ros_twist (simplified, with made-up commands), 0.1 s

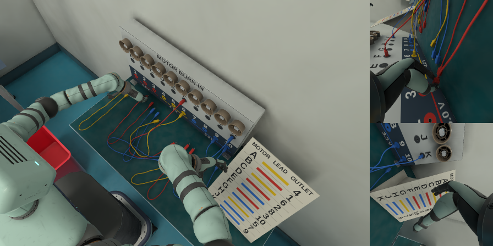R 460 -297 285, -10 -56 -82, 98 -18 0, 81, tips 13 -10 103, 18 89 104, 3 90 105. L 621 232 44, 57 5 -82, -8 100 0, 1, tips 11 -29 104, 15 -48 105, 5 -37 57. Base. Camera 230 -334 1075, 36 27 -89, 66 -75 4

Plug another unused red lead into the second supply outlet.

right_twist: {linear: {x: 0.000, y: 0.000, z: 0.000}, angular: {x: 0.00, y: 0.00, z: 0.00}}
right_gripper: {position: 0.081}
right_thumb: {thumb_x: 0.000, thumb_y: 0.000, thumb_z: 0.000}
right_index: {index_x: 0.000, index_y: 0.000, index_z: 0.000}
right_middle: {middle_x: 0.000, middle_y: 0.000, middle_z: 0.000}
left_twist: {linear: {x: 0.003, y: 0.084, z: 0.162}, angular: {x: 0.01, y: 0.00, z: -0.13}}
left_gripper: {position: 0.000}
left_thumb: {thumb_x: 0.000, thumb_y: 0.000, thumb_z: 0.000}
left_index: {index_x: 0.000, index_y: 0.000, index_z: 0.000}
left_middle: {middle_x: 0.000, middle_y: 0.000, middle_z: 0.000}
cmd_vel: {linear: {x: 0.000, y: 0.000}, angular: {z: 0.00}}
